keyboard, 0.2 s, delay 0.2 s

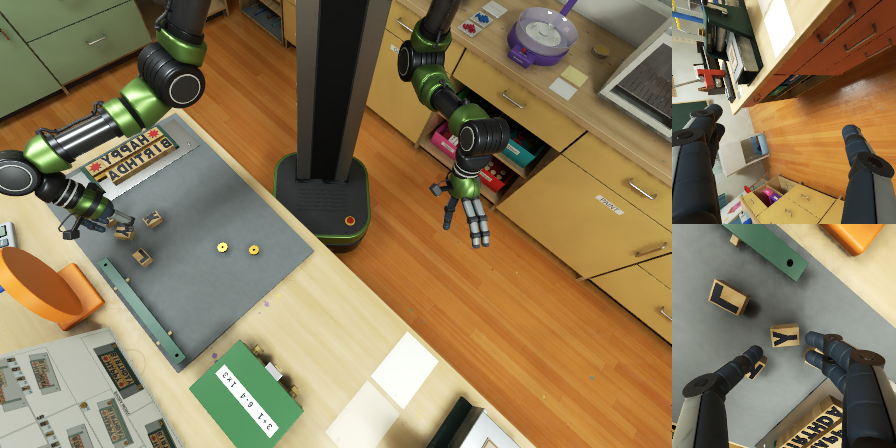R -473 796 327, 0 100 0, -100 0 9, 46, tips 0 -32 145, 12 31 147, -12 31 147. L 381 692 304, 15 62 -77, -11 79 61, 126, tips 0 75 145, 12 -74 147, -12 -74 147. Base. Camera 869, 10 91 41, 99 -10 0

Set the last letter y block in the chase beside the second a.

R> f10 x1
